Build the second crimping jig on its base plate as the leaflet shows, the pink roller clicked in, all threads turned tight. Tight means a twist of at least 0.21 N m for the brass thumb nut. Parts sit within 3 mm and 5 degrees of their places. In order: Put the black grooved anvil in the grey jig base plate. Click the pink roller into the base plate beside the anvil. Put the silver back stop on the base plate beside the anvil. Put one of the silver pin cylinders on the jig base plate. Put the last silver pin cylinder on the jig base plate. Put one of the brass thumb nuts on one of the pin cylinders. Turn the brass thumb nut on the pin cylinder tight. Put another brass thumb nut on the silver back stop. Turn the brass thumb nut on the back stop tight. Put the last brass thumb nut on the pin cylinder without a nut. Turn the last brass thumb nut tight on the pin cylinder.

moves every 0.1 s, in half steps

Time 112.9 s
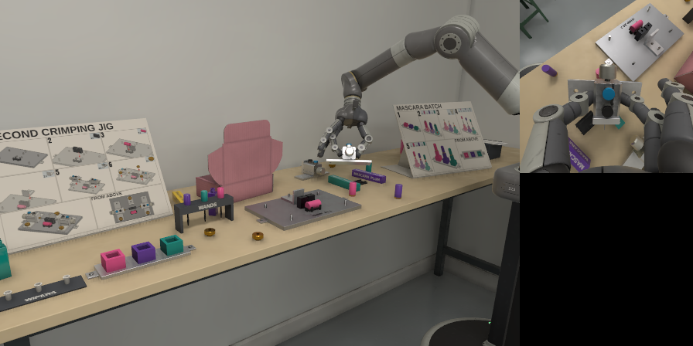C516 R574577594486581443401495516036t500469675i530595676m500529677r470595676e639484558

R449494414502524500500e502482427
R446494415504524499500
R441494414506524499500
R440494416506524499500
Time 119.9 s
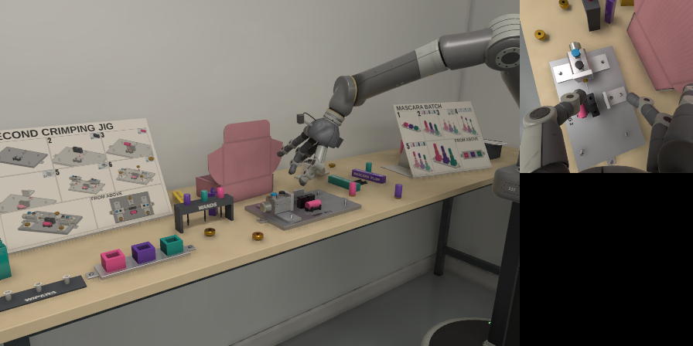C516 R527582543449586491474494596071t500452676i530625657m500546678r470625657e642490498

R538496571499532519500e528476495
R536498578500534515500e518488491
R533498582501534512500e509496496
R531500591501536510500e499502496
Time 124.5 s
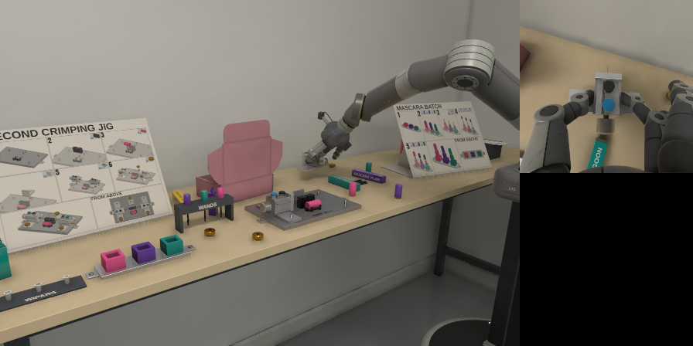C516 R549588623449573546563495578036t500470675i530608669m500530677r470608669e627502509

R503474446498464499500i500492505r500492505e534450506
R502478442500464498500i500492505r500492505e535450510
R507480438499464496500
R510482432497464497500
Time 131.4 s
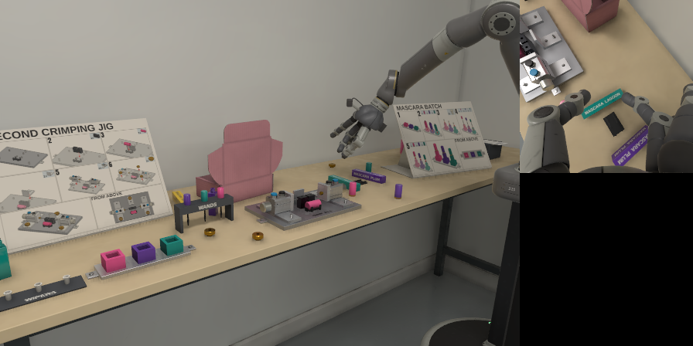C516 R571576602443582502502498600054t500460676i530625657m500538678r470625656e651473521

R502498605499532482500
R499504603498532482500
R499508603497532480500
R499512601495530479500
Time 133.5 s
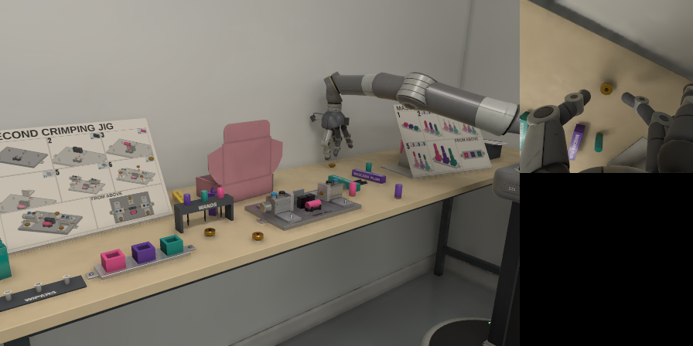C516 R572594666500600500556500583055t500460676i530625657m500538678r470625656e622525580

R504516499498500500500t500504500m500496500
R507532496
R505538497t500504500m500496500
R501534498t500504500m500496500
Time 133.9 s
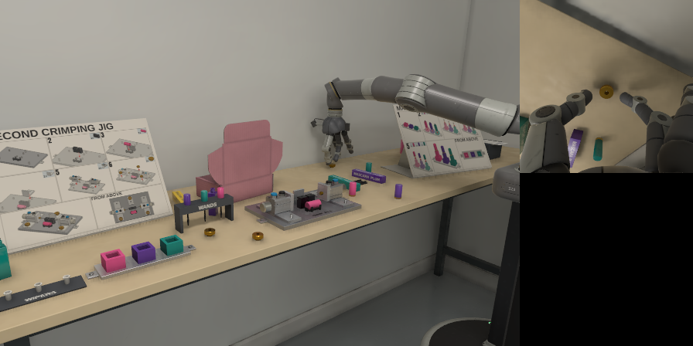C516 R573600665500600499556501583048t500463676i530625657m500534678r470625656e621526579

R502524500t500504500m500496500
R502516500t500505500m500496500
R500508498t500504500m500496500
R498504499t500504500m500496500
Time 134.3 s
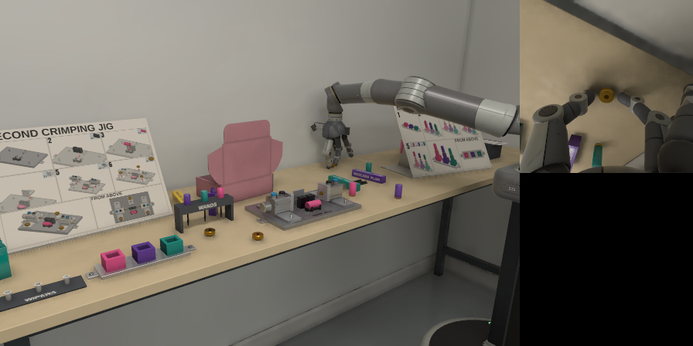C516 R573603665500600500556501583038t500468676i530625657m500529678r470625656e620528579

R500502500t500504500m500496500
Rt500504500m500496500
R500502500t500504500m500496500
Rt500504500m500496500
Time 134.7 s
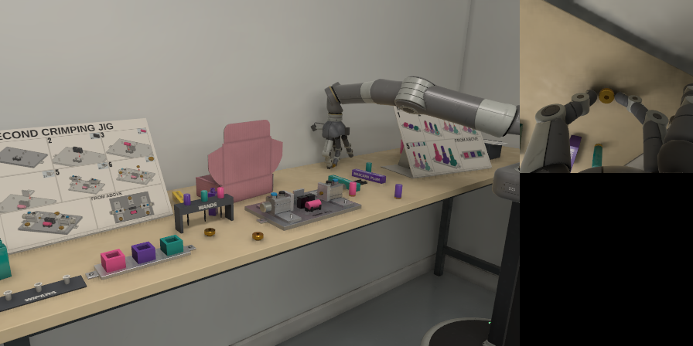C516 R573604665500600500556501583030t500472676i530625657m500525678r470625656e620528579

Rt500504500m500496500
Rt500504500m500496500
Rt500504500m500496500
R501498498t500499500m500499500
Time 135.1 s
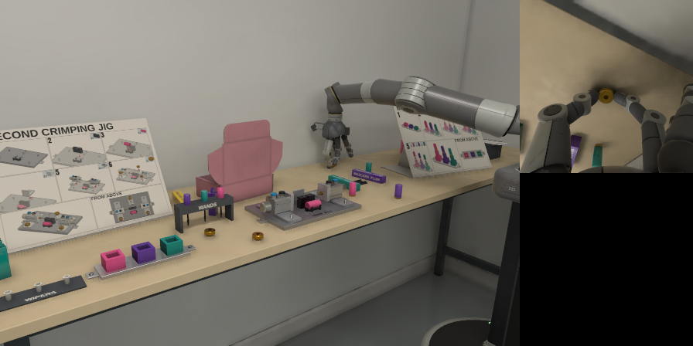C516 R573604665500600499556501583025t500474676i530625657m500523678r470625656e620528579

R502480491502500501500t500503499i500498502m500495498r500498502
R504458483503502503500t500506498i500493506m500490497r500493506
R508444467506506509500t500509497m500488495e490452436
R513446451509508512500i500493506m500489496r500493506
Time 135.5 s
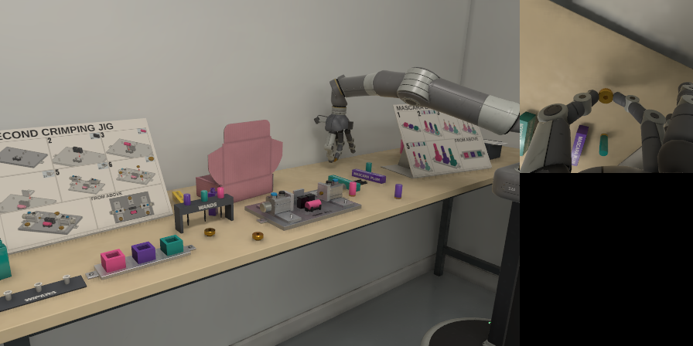C516 R574595660494600503558501581023t500475675i530619662m500521677r470619661e619521571

R514450434512508514500i500492506m500488496r500492506
R516452426514510515500t500508498i500492506r500492506
R516458418515510517500i500492506r500492506
R517464411515510517500i500492505r500492505e519452369
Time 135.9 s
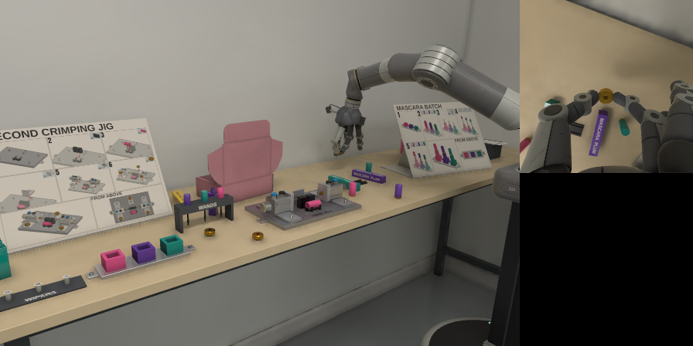C516 R577585643482597515564501577023t500475675i530611668m500521677r470611668e620506544

R514468408514510515500i500492505r500492505e525464368
R509472403514508513500e531474370
R504478400512506514500i500494503r500493504e536484373
R499486399511504512500
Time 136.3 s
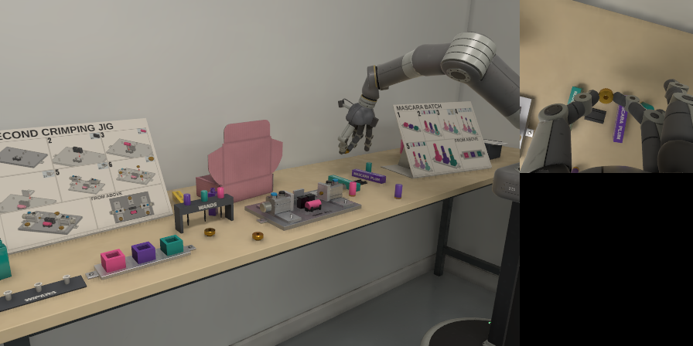C516 R579580624472593525568501573023t500475675i530604672m500521677r470604672e627499514

R495490398508504508500i500495502
R491494397505502505500i500495502r500497501
R489498400502502501500i500495502
R487500400502502500500i500496502r500497501
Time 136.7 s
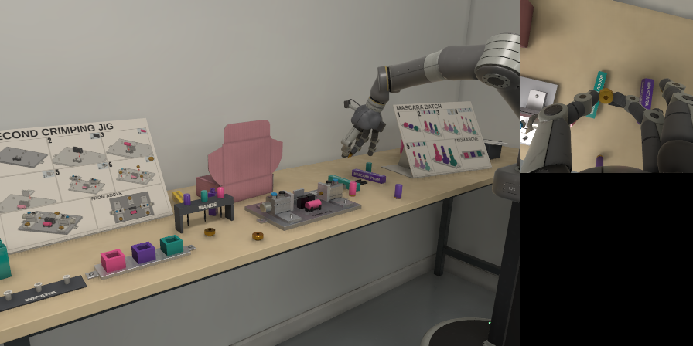C516 R577578602468590530570500572023t500475675i530597675m500521677r470599675e636501491

R485500401500504498500r500496501
R483502399495506495500e533532436
R483504401490506492500e527530450
R482504404487508489500e520520466
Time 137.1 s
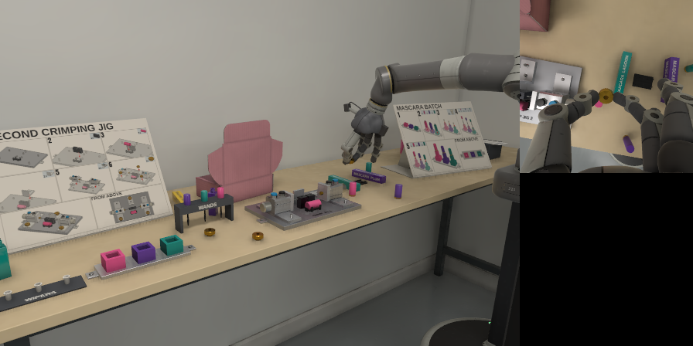C516 R573578577473592528573500568023t500475675i530595676m500521677r470594676e644508475

R478508404484508485500
R474514405481508482500
R471520408479508481500
R469526409474508480500
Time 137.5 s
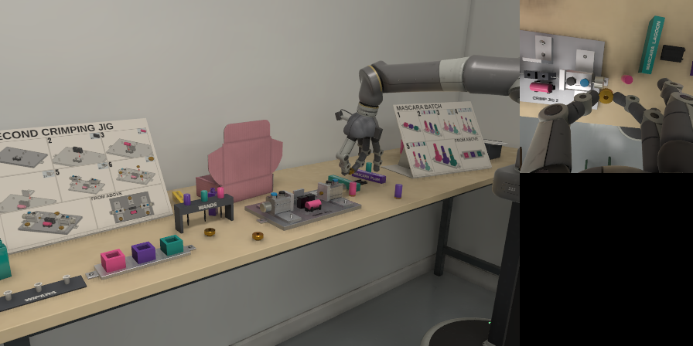C516 R568582555487598517578500563023t500475675i530595676m500521677r470595676e646510473

R470532421474508480500
R471538435477508483500
R478544452480506486500
R488548470485502491500
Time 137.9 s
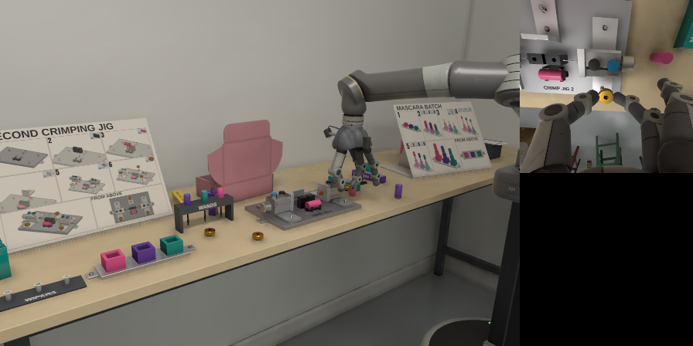C516 R563591542500600502581499559023t500475675i530595676m500521677r470595676e640512477

R495536487
hold
R500500500498500500500
hold
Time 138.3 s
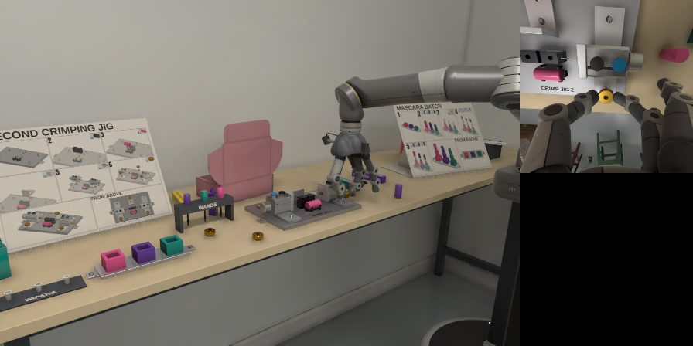C516 R563594541500600500581500559023t500475675i530595676m500521677r470595676e638513478

R498500500
hold
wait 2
R500502500
R498504499
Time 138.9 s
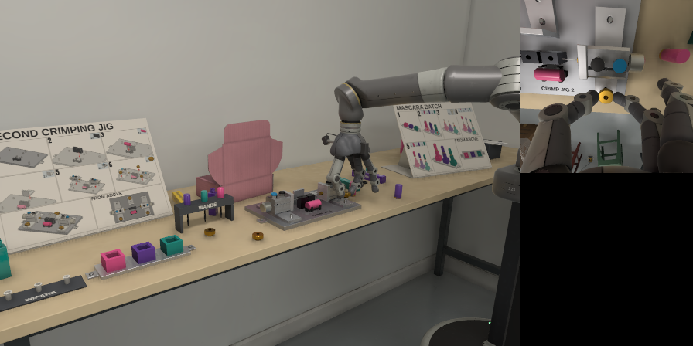C516 R562594541500600500581500559023t500475675i530595676m500521677r470595676e638513479

R498506499500502502500
R500508500
R502508500500500500500e497510497
R500508500e497510497
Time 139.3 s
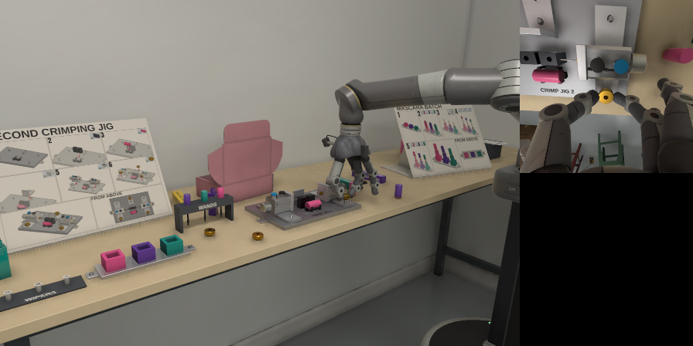C516 R562596540499600500581501558023t500475675i530595676m500521677r470595676e638515478

R498506500
R500506500
hold
R500502500
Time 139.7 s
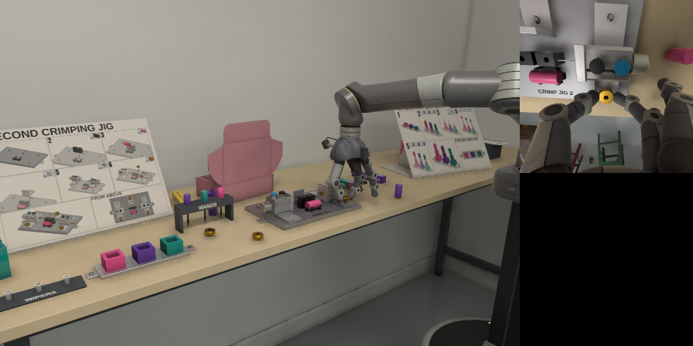C516 R562598540500600500581500558023t500476675i530595676m500521677r470595676e637516478

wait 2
Rt500505498m500492497
Rt500502499m500498499
Rt500499500m500501500
Rt500498500m500502500
R500502500505500505500t500496500m500503500
R503504495512500507500
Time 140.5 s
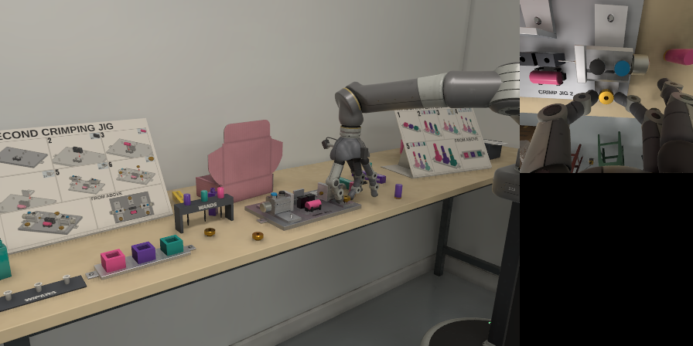C516 R562598541498600501581501558027t500474676i530595676m500524678r470595676e638517476

R510502481515500509500i500502499m500502500r500502499
R516502473513498509500i500515492m500502500r500514493
R532500490508500506500t500499500i500519489r500517491
R541500514i500519488r500521488
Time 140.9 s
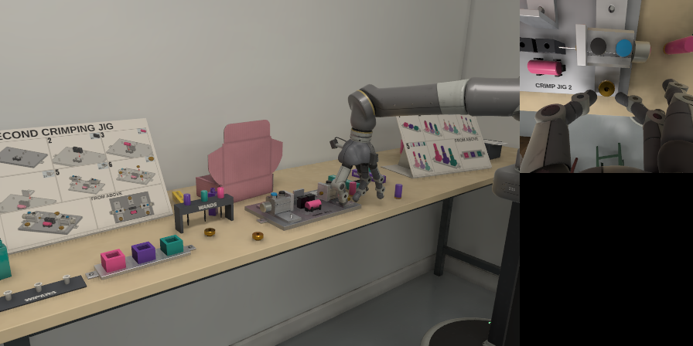C516 R566598537492599510581500559032t500471676i530606671m500526678r470605671e646520467

R506500548i500516489m500501500r500515490
R459500566i500512491r500513491
R433502537e443520543
R435502481t500509498e469530516
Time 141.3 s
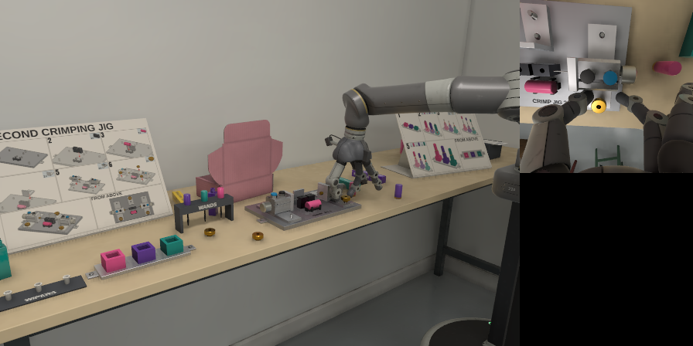C516 R560598546493599510581500559037t500467676i530622660m500527678r470621660e639520473

R482500428t500504499i500503497r500502498e516518475
R534500423t500501500r500502498e553502449
R567500464498500500500e555486457
R566500525i500504496m500488498r500501499e527482485
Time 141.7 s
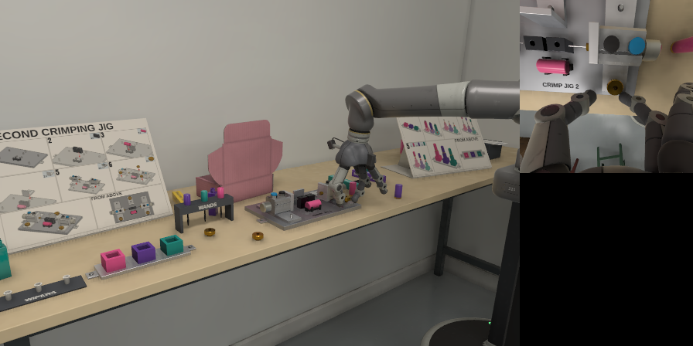C516 R565598534492599510581500559037t500470676i530621660m500530678r470624657e647521466

R518500570m500497500
R463500575
R435500537i500503497
R437502479t500509498
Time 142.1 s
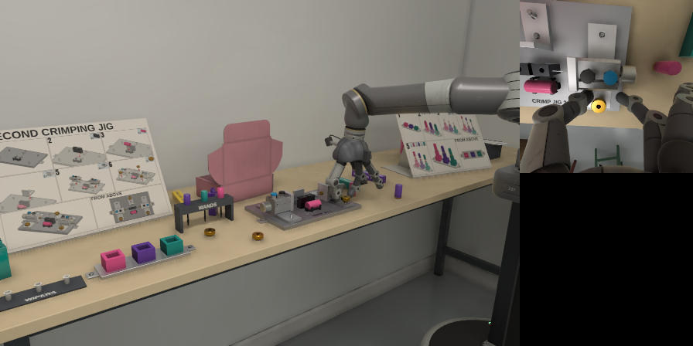C516 R560598546493599510581500559037t500467676i530621660m500527678r470624657e639520473

R482500430t500504499
R535500425i500503497
R565500465e555492455
R566500523t500500501m500489497e529486482
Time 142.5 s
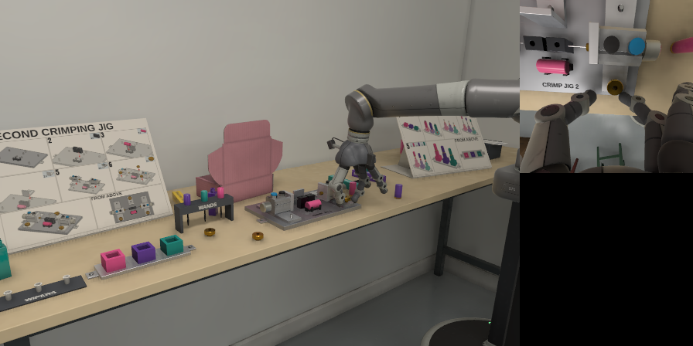C516 R562598534493599510581500559039t500471675i530620661m500532679r470624657e646521466

R518500570i500503497m500497499r500501500
R465500575
R435502537t500505499i500503497
R435502481t500509498i500506495
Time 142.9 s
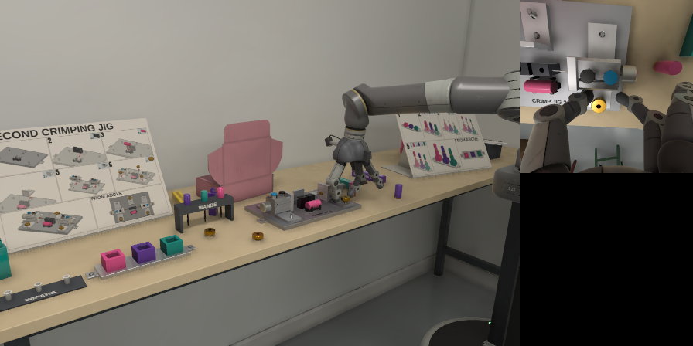C516 R560598546493599510581500559037t500467677i530618663m500527678r470625657e639520473

R482498430t500504499
R537498425t500501499e553506448
R567500464
R566500523m500489498
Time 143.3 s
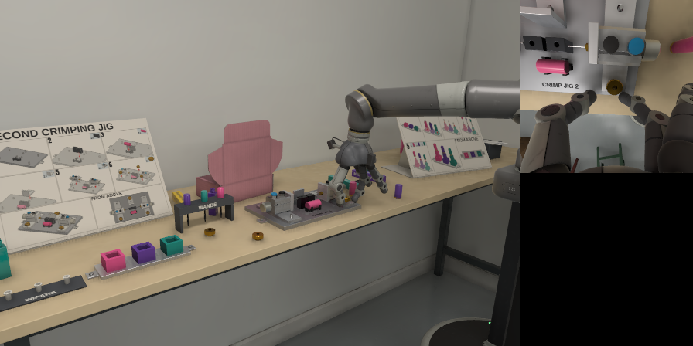C516 R565598534493599510581500559036t500470676i530624658m500530678r470625657e646521466

R518500570i500501499m500497500
R463500573
R433502537m500501500
R435502481t500509499
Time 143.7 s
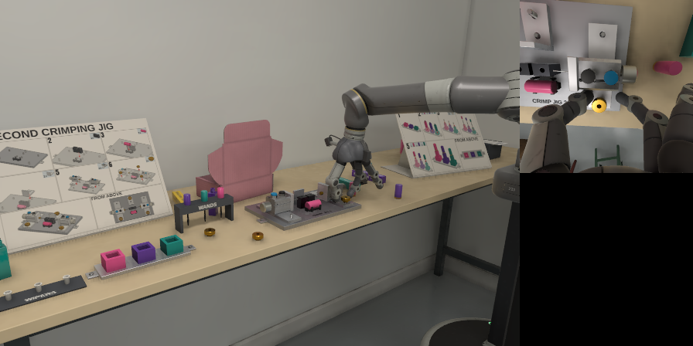C516 R560598546493599510581500559037t500467676i530624658m500527678r470625657e639520474

R482498430t500504500e518520473
R536500423
R567500464m500492499
R566500525m500488498
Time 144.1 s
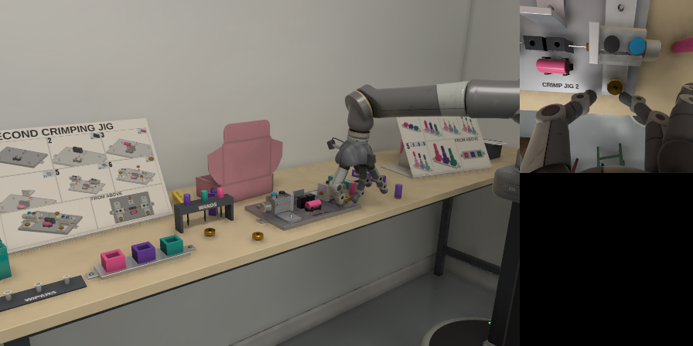C516 R562598534493599510581500559039t500471676i530623658m500533679r470625657e646521467

R518500570m500496500
R463500573t500499500m500499500
R435500537t500505499m500501500
R435502481t500509498e472528513
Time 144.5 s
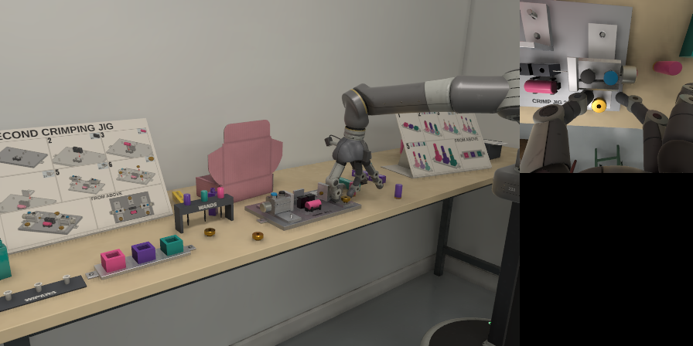C516 R560598546493599510581500559036t500467677i530623658m500527678r470625657e639519474

R482500430t500504499e516522473
R536500423t500501500e555504447
R567500464e557486455
R566500523m500488498e529480484
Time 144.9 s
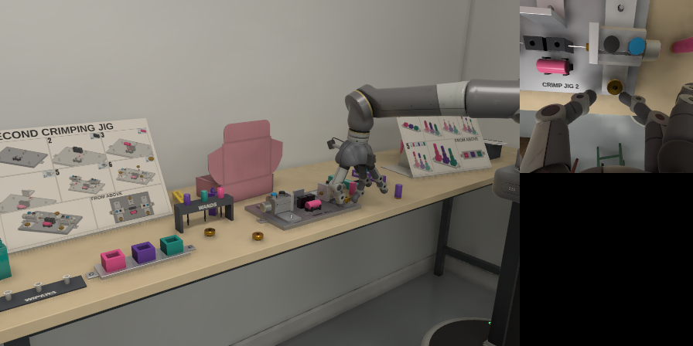C516 R562598534493599510581500559039t500470676i530623658m500533679r470625657e646521466

R518500570m500496499e478486526
R465500575m500499500
R435500537
R435502479t500510498
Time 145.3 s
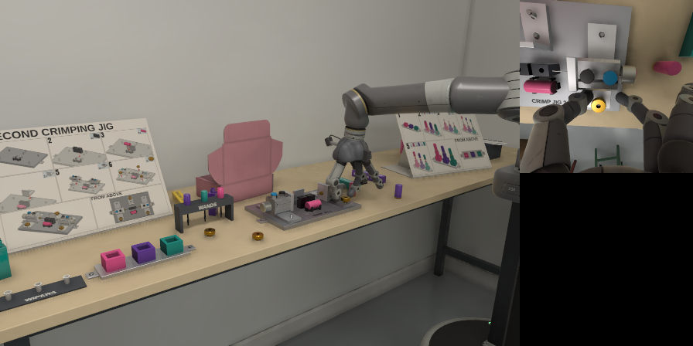C516 R560598546493599510581500559037t500467677i530623658m500527678r470625657e639520474

R482500428t500504499
R536500423
R567500464e557490455
R566500523m500489498e529486482
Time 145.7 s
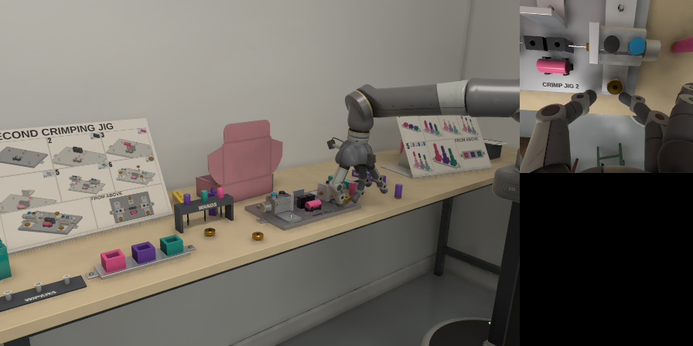C516 R562598534493599510581500559039t500471676i530623658m500532679r470625657e646520467

R518500570m500497499
R465500575
R435500537
R435502481t500509498
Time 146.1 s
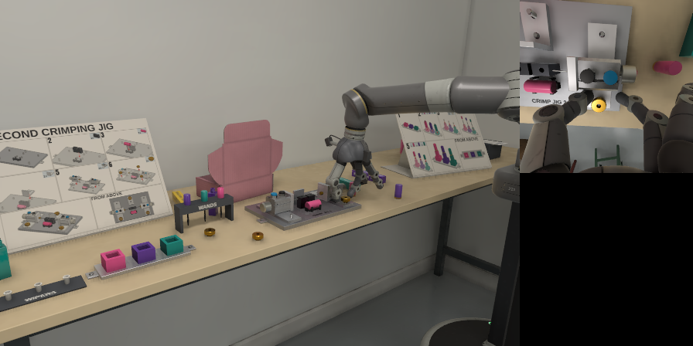C516 R560598546493599510581500559036t500467677i530623658m500527678r470625657e639519474

R482500430t500504499
R536500423t500501499e556506445
R567498463
R566500523t500499500m500489498
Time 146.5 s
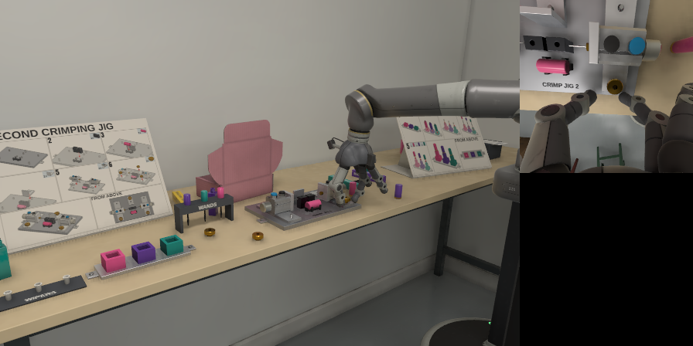C516 R565598534493599510581500559036t500471675i530623658m500530678r470625657e646521467

R518502572m500497500
R463500575
R435500537t500506499
R437500479t500510499
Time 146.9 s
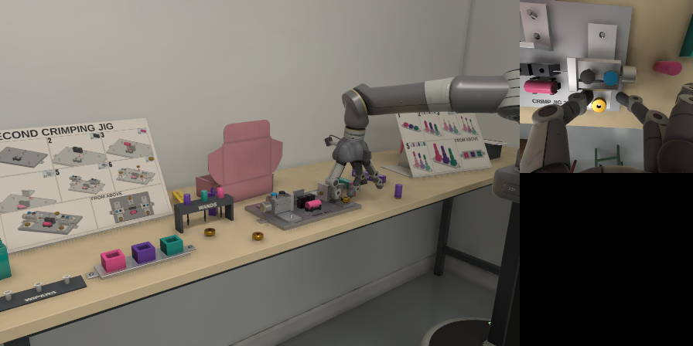C516 R560598546493599510581500559037t500467676i530623658m500527678r470625657e639519474

R482498430t500504500e518520473
R532500422e552510446
R549500459m500493498
R538500511m500488497
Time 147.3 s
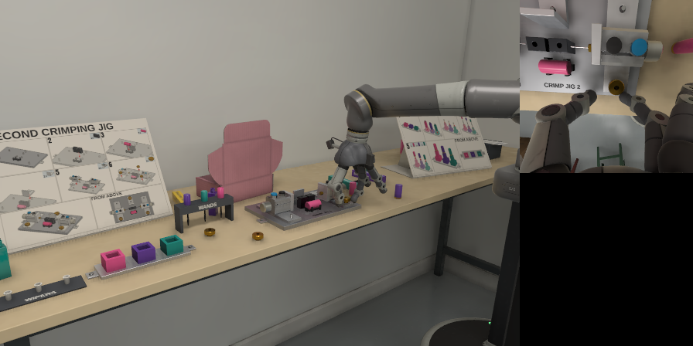C516 R562598534493599510581500559039t500471676i530623658m500533679r470625657e646521467

R508502539m500496499
R485500529m500499500
R484500512
hold
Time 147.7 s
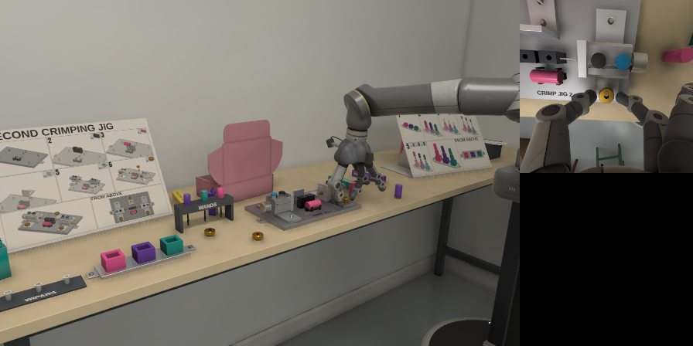C516 R562598540493599510581500559033t500471676i530623658m500527678r470625657e643520470

Rm500501500
hold
R501500498
R507500486
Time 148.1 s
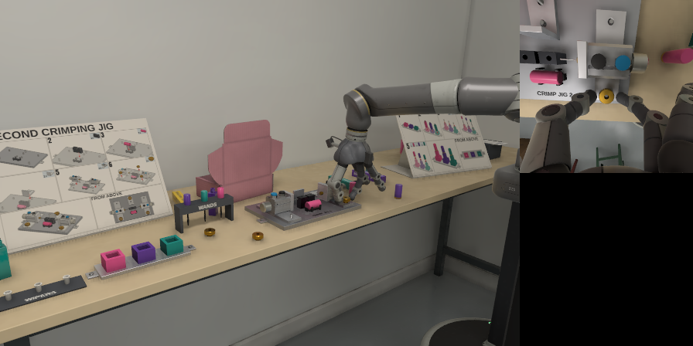C516 R562598540493599510581500559034t500471676i530623658m500528678r470625657e643520470

R515500478
R532500488
R540500513
R506500548
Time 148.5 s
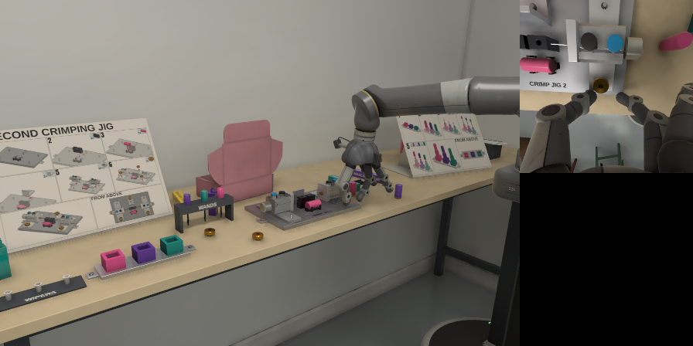C516 R569598538493599510581500559034t500470676i530623658m500528678r470625657e647518467

R458500564
R431500538e446520540
R436500483t500509498e469530516
R482498430t500504499
